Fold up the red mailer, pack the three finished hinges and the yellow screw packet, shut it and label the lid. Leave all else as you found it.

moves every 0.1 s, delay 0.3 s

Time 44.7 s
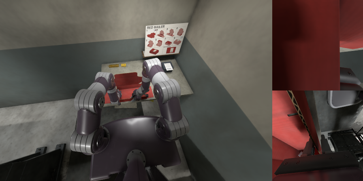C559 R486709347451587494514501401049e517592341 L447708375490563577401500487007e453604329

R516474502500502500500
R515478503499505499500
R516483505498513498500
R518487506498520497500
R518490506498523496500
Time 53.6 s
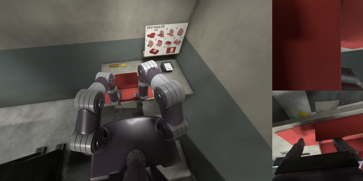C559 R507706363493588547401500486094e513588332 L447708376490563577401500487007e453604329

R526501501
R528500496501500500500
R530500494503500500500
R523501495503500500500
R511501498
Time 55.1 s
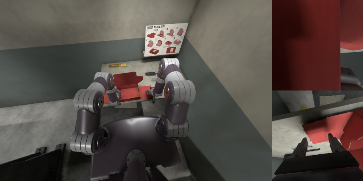C559 R536703369488585552402496483065e546586335 L446708375494562578401507486007e449604329

R516504517503494509500 L498504499505500493500
R504513521502493511500 L500504499
R493513516501494509500
R486508508501495506500
R480500501 L501504499504499502500
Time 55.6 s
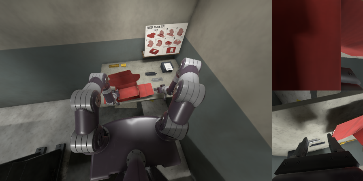C559 R551701376470578555405482474065e565590336 L445708375503561580403522487007e443605329

R479493498 L501504499504499504500
R482491495500501499500e490492499 L502504500503500505500e510506504
R483492494500502497500 L504503501504501506500
R485492495501503494500 L504503501504501507500
R485492494501504493500 L504503501503501507500
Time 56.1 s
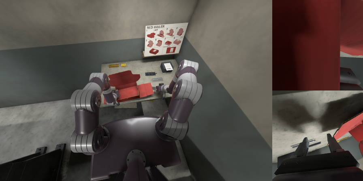C559 R544701380462575555408476469063e561590337 L445708374499562579402516485007e446605329

R483491493501505493500 L504503501504501507500
R480489492501505492500 L504503501504501506500
R475483491501506492500 L503503501504501503500
R470479490500507492500
R468481490500506492500
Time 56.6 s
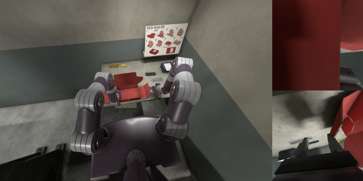C559 R536696377475577558404486477065e548583335 L446709375490563577401501486007e452605330

R468487491501504494500
R472493493500502497500
R477498496
R478499502
R476500506
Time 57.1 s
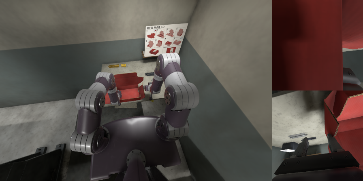C559 R521687373491578561401499487065e527574329 L447709375489563577401500486007e453605330

R475502506
R476505503
R478510500
R481515497
R485519497
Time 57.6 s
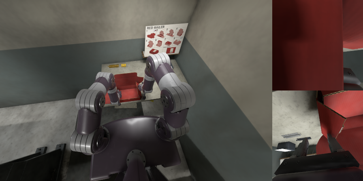C559 R509686374492579561401500487065e517574327 L447709375489563577401500486007e453605330

R488522497
R493525497
R497526498
R501525499
R504524498
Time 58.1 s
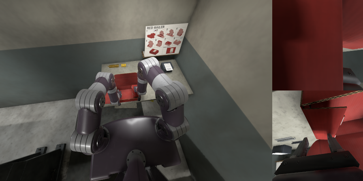C559 R500697374492579561401500487065e509584329 L447709375490563577401500487007e453605329

R506522498
R508519498499500499500
R507516497
R506515497499500500500
R504509499499500500500
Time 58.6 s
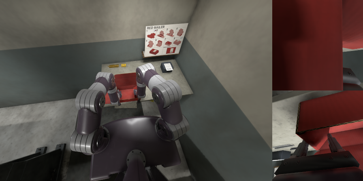C559 R502708373492579561401500487065e509595333 L447709375490563577401500487007e453605329

hold
hold
R502501500501500500460
R502500500502500500460
R502499500502500500460
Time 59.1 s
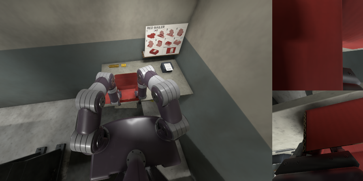C559 R503712373492580559401500487065e510598334 L447709375490562577401500487007e453605330

R504501501502500500473
R502500501503500499500
hold
R500500500
hold
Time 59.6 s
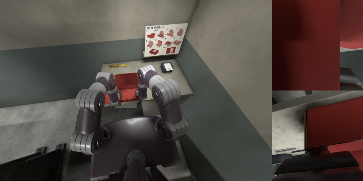C559 R504711373491579560401499486013e511598334 L447709375490562578401500487007e453605330

hold
R500502500502500500507
R500505500
R500507500
R500508500
R500510499502500500507
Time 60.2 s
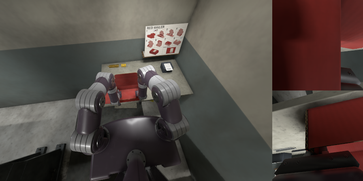C559 R504711373492579561401500486013e510598334 L447709375490562578401500487007e453605330

R500511499
R501513499
R501514499
R501516499
R501517499
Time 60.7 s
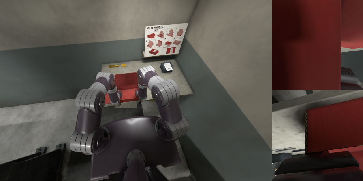C559 R504712374492579561401500486014e510599334 L447709375490563577401500487007e453606330

hold
R501517500
hold
R501516500
hold
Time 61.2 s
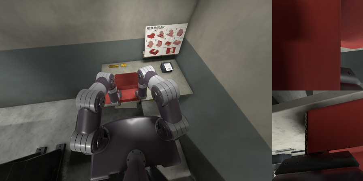C559 R504713374492580559401500486014e511599335 L447709376490563577401500487007e453606331

hold
L500502501500500500500
hold
hold
hold
L500502501500500500500
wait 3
R501511500505501501490 L500502501500500500540
R501507500 L500502501500500500540
R501506500 L500502501500500500532
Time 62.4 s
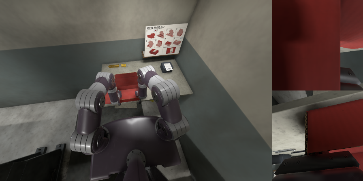C559 R504713374492580559401500486014e511599335 L447709375490564576401500487007e453605331

L500501500501500500500
hold
L501501500
hold
hold
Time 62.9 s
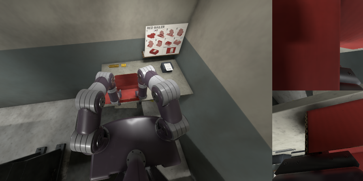C559 R504712373492580559401500486013e511599334 L447709375490564576401500486050e453605330

R501505500 L509500496493500499500
R501503501 L517499493485500498500
L521498493483500498500
R500503501 L522499494484500498500
L523500497488500498500
L523502501492500499500
L521503506494501499500
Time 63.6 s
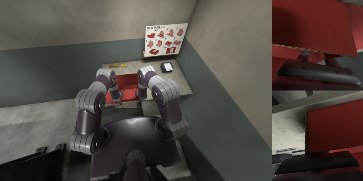C559 R504712373492579560401500487013e511599334 L454709372491578562401500486050e458595329

L519504510495501499500
L515503516497500499500
L510502517
L505501511
hold
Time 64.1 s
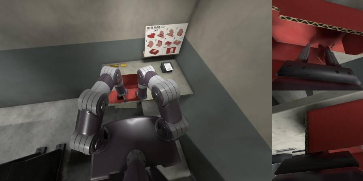C559 R504712373492579560401500487013e510599334 L465710376493586550401500486050e465595329

hold
hold
L492499491501501500515
L484497482502501500500
L477497481504500501500
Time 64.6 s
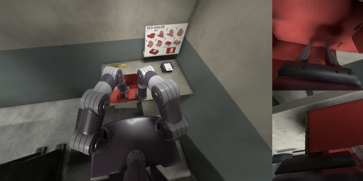C559 R504712373493579560401500488013e510599334 L467710379493586550401500486050e465595330

L475495487506500501500
L480483493506500501500
L486471496505500501500
L489465496505500501500
L487466494504499501500
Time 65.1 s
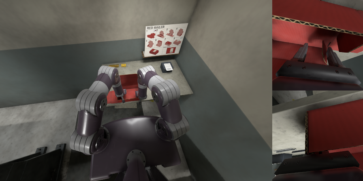C559 R504712373492579560401500487013e511599334 L457707372493583556401500487065e458591328

L477479492502500499500
L466494488501502498500
L458503485500502497500
R500504501503500501500 L455506484499502497500
R500504501503500505500 L455507483499502497500
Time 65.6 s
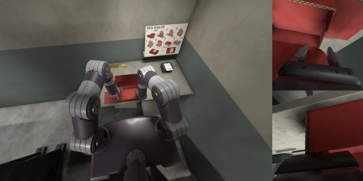C559 R504712373492579560401500487013e510599334 L447691369493579561401501488065e447579323

R501503501503500509500 L455506483500502497500
R502503501502500511500 L455506483500502497500
R502503501502500511500 L455507484499502498500
R502503501502500511500 L457508486499502498500
R501503501502500510500 L462509491500503497500
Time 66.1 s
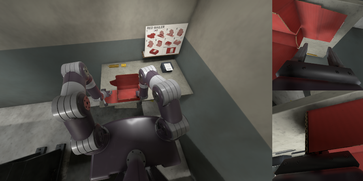C559 R504712373485579560401492487013e515599335 L423694360501579561401507493065e420581319

R501503500502500506500 L474513503502505493500
L487517515503507490500
L500516517503507491500
L511510513503506494500
R501503501503500499500 L520498508502503497500
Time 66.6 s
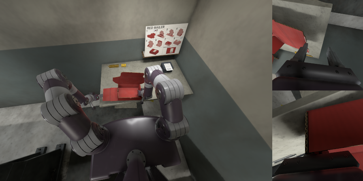C559 R505712373474577559403477487013e521600337 L403700358516577561402518502065e401589314

R500504501503500497500 L522489504
R498504500504499495500 L522489500500499501500
R496503500504499494500 L520493499499499503500
R497504500504499494500 L516494499499497506500
R497504500504499494500 L515494498499495507500
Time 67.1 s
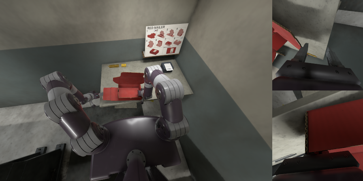C559 R506712373479578558402483488013e519599336 L409699362522574563403524506064e404589316

R497504500505500494500 L517493497499495507500
R498504500505500495500 L520490497499495508500
R499504501504500497500 L525484497499494509500
L531479497499493509500
L534481498498494508500
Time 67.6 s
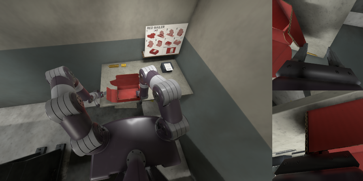C559 R505712373491580560401499486013e512599334 L417695361510577563401514498065e416582318

R500504501 L532486500499496506500
L529493501499498504500
L523497502
L521499507500500500500
L521499512
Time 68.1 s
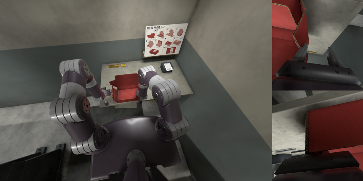C559 R504712373492580560401500486013e511599334 L432686361493578562401500488065e439572318

L522502512
L522505509
L521509506
L519514503
L515519502
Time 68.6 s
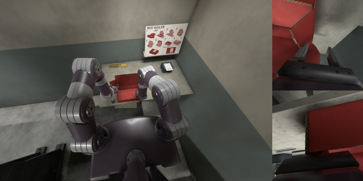C559 R504712373492580560401500487013e511599334 L445686366492579561401499488065e449573320

L512523501
L507525500
L503525499
L499525498
L497524498
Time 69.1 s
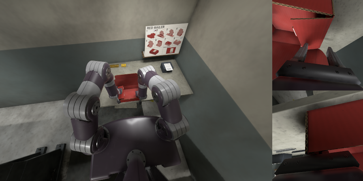C559 R504712373492580560401500486013e511599334 L452695367492578562401500488065e456583324

L495521497
L494518496499500500500
L493516496
L494515497498500500500
L496510497
